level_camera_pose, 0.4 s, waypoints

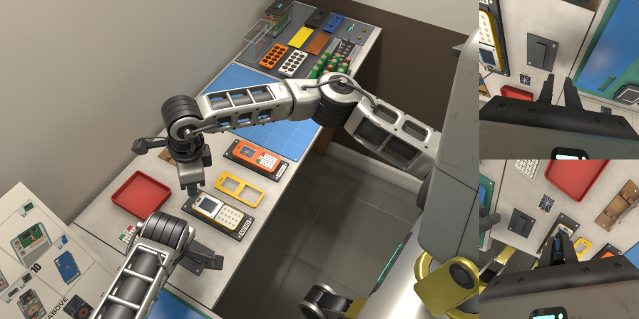R -85 648 426, 0 100 0, -25 0 97, 16. L -118 698 274, -10 98 18, -47 11 -88, 20. Base. Camera 759, 2 79 61, 100 -3 0
R479662357500600500475500597016 L470675318490598518453511412020 B500500500

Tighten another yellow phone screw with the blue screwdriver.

R479662356500600500406500535000 L470674318
